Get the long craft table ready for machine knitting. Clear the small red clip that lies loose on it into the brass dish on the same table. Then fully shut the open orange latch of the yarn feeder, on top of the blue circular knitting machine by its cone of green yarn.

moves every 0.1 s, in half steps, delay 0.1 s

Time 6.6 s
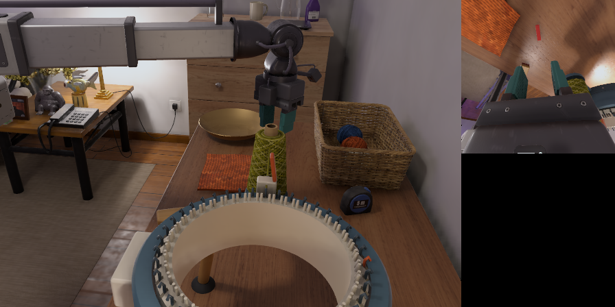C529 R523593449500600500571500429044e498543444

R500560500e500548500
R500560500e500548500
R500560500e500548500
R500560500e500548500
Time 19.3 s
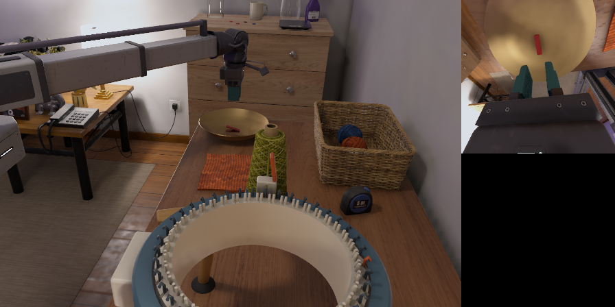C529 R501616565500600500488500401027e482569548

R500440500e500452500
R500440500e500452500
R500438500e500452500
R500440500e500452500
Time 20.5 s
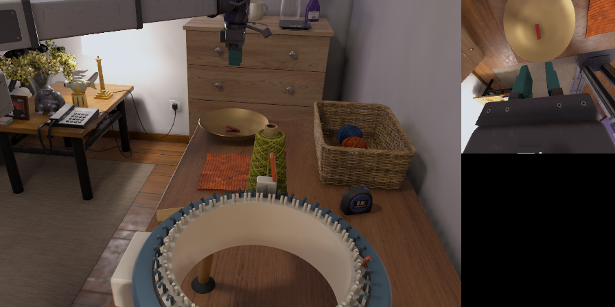C529 R501586565500600500488500401027e482539548

R500474500e500474500
R500490500
hold
hold
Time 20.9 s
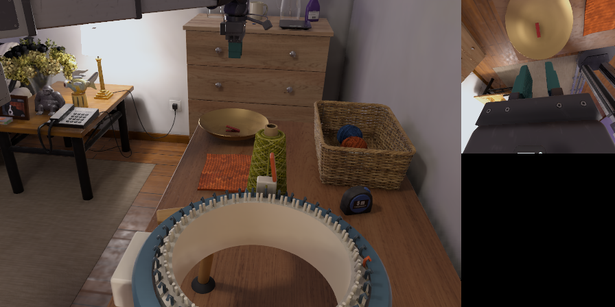C529 R501582565500600500488500401027e482533548

hold
R507498473500500500474
R518498442
R527498411
R532500396
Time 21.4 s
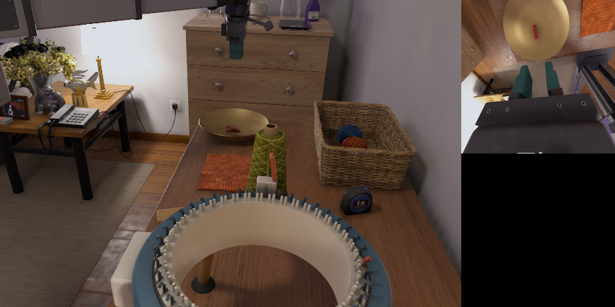C529 R502582560500600500488500401027e483533543

R535500392
R535500390
R535500388
R533500390
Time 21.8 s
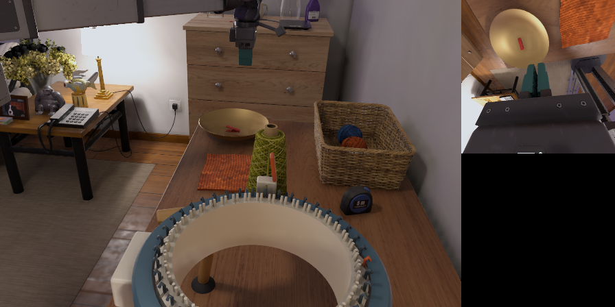C529 R509582539500600500488500401000e489533524

R535500388
R533500390
R533500388
R533500388
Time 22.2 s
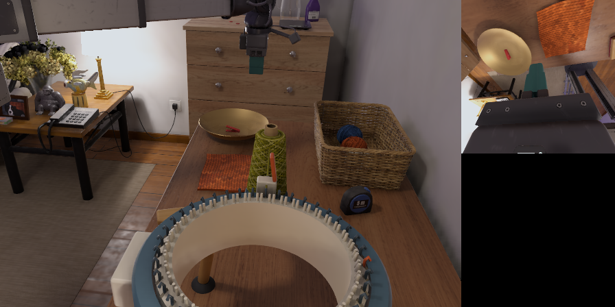C529 R516582516500600500488500401000e494533504

R531500390
R531500390
R529500391
R529500389
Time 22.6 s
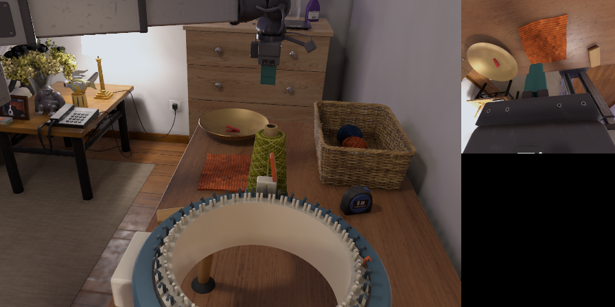C529 R522582494500600500488500401000e499533484

R529500387
R529500389
R527500387
R525500387
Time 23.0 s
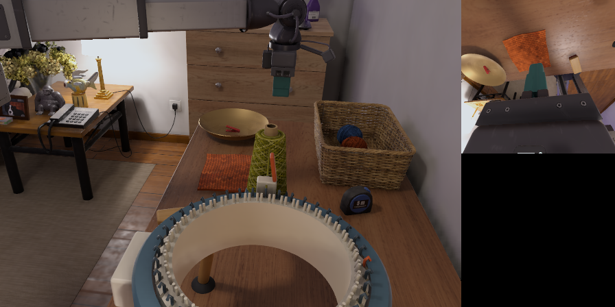C529 R528582471500600500488500401000e504533464

R523500389
R523500387
R519500388
R516500384
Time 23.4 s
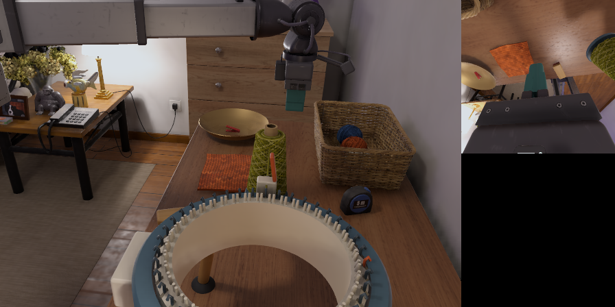C529 R533582449500600500488500401000e508533445

R513500386
R511500386
R506500385
R502500383
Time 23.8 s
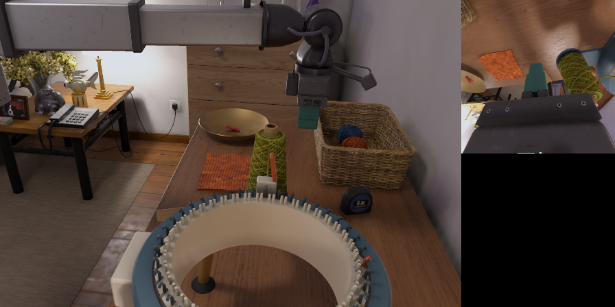C529 R536582426500600500488500401000e511533425

R494500384
R486500385
R475500388
R465500397
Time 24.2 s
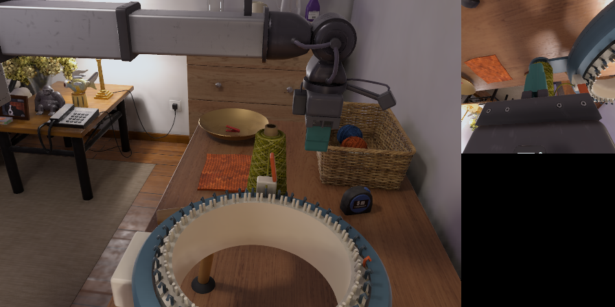C529 R535582402500600500488500401000e510533404

R461500415
R466500441
R479500472
hold
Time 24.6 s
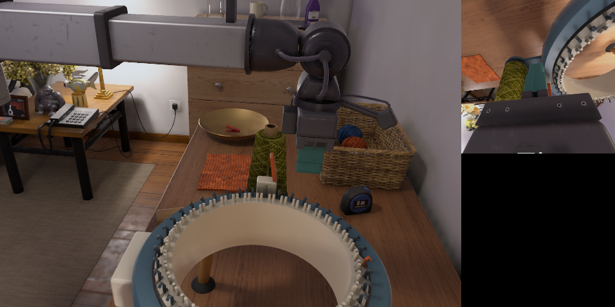C529 R528582385500600500488500401000e504533389

hold
hold
R482500502
R462500504
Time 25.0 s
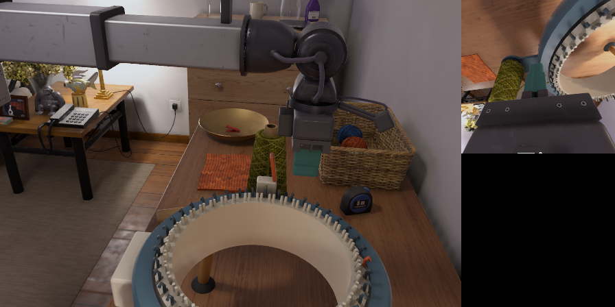C529 R527582384500600500488500401000e503533389

R452500507
R454500507
R460500506
R460500504
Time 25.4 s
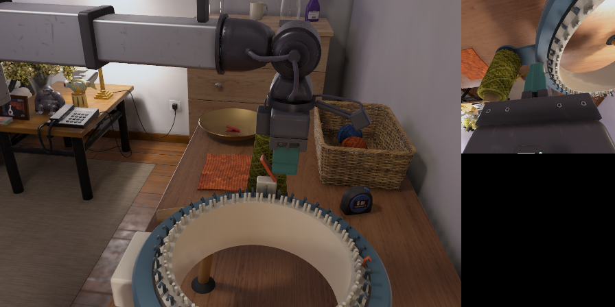C529 R518582385500600500488500401000e495533390

R466500503
R472500503
hold
R494500503
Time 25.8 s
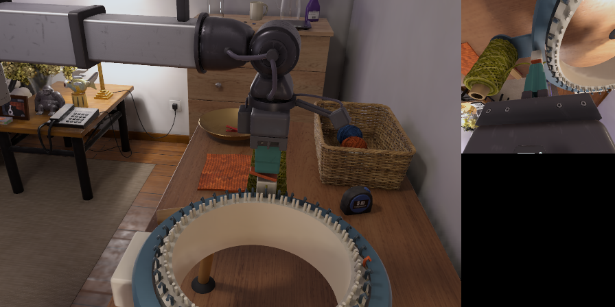C529 R512582386500600500488500401000e488533390

hold
hold
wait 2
R500502500
R500506500
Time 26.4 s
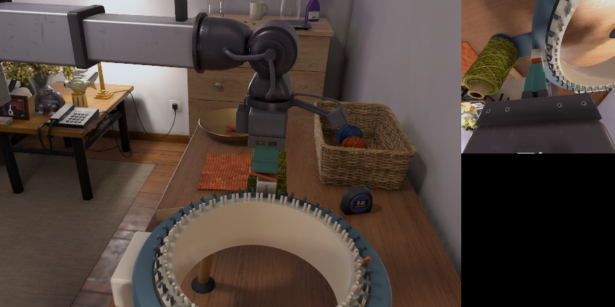C529 R512582386500600500488500401000e487533391

R500508500
R500508500
R500506500
R500506500
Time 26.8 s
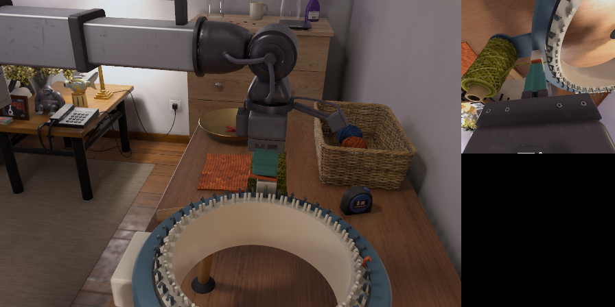C529 R512583386500600500488500401000e487534391

hold
hold
hold
R500496500
R500486500e500486498
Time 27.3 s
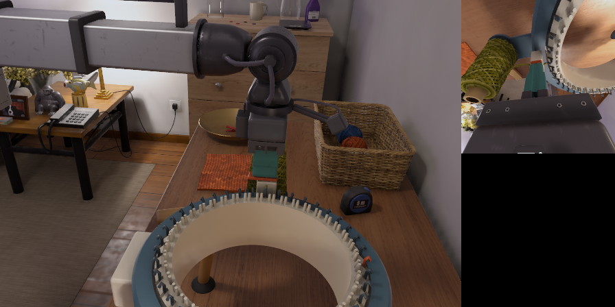C529 R512584386500600500488500401000e487535391

R500468500e500470498
R500452500e500456498
R500442500e500450498
R500440500e500450498
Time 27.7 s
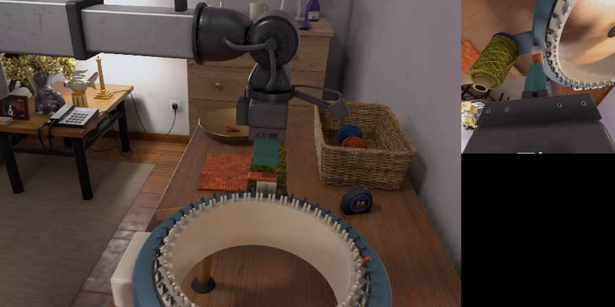C529 R512577386500600500488500401000e487530391

R500444500e500452498
R500454500e500454500
R500472500e500474500
hold
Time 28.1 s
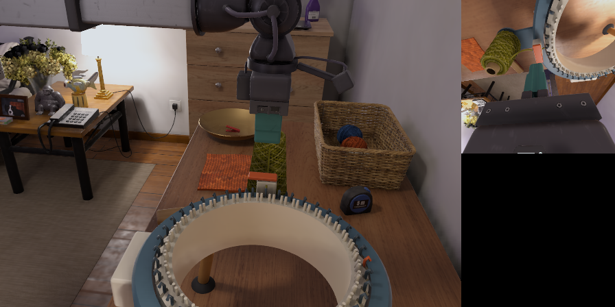C529 R512568386500600500488500401000e487520391

hold
R484502504500498500540
R466502505500498500540
R447500509500500500540
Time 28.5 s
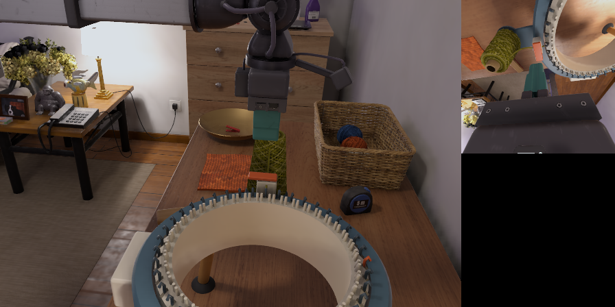C529 R510567386500600500489500401000e486519391

R441500510500502500540
R437500512500500500540
R435500513500500500540
R435500513500500500540
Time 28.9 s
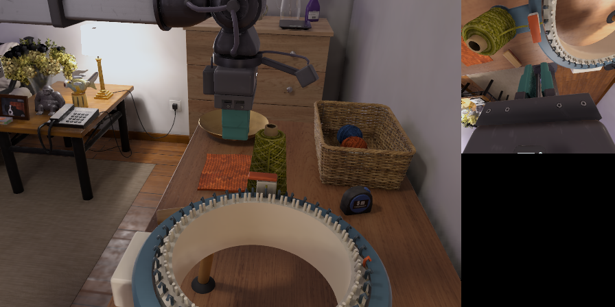C529 R498568388500600500488500401017e475519393

R437500512500500502540
R449500509500500502540
R463500508500500500540
R480500504500500500540
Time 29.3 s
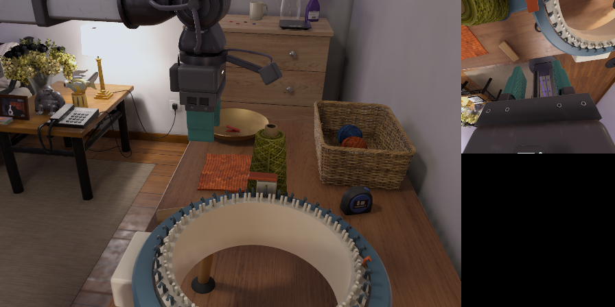C529 R486568390500600500488500401053e463519395

R492500503500500500536
hold
hold
hold
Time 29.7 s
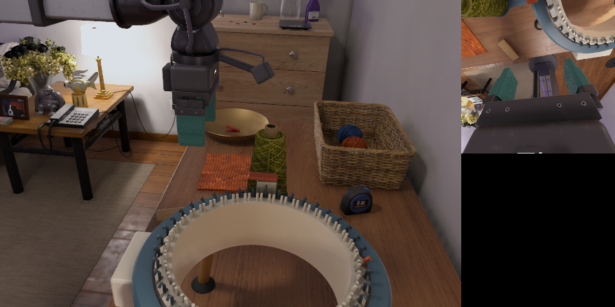C529 R485568391500600500488500401089e460519396

hold
hold
hold
hold
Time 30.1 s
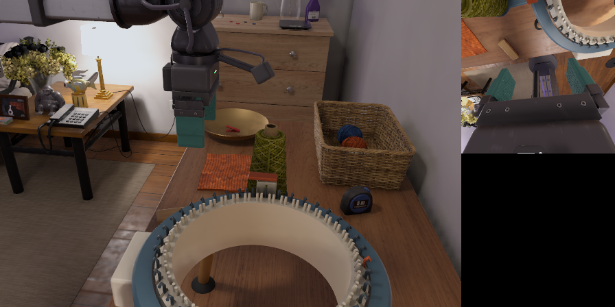C529 R485568391500600500488500401094e460519396

hold
hold
hold
hold
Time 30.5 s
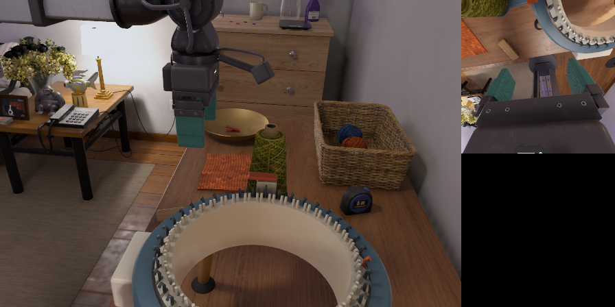C529 R485568391500600500488500401094e460519396

done
